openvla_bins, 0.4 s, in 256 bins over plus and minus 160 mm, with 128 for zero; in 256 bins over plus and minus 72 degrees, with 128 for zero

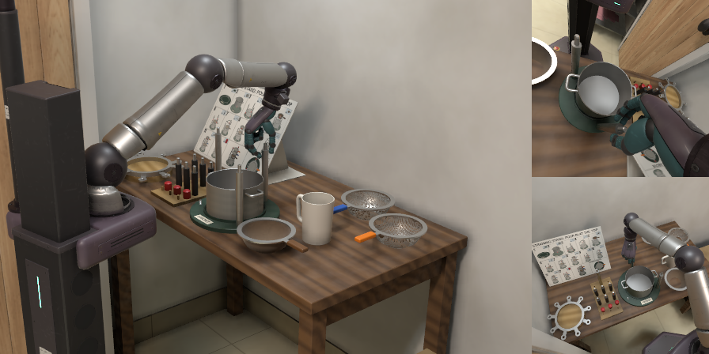R -4 -77 2285, 24 89 39, -96 28 -4, 23, tips 16 28 124, 23 66 126, 6 66 126, -10 40 66, -21 39 59. Base. Camera 937, 1 -93 -36

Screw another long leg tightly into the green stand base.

128 128 128 128 128 128 34 128 129 127 128 121 128 128 121 128 128 128 128 128 128 128 128 128 128
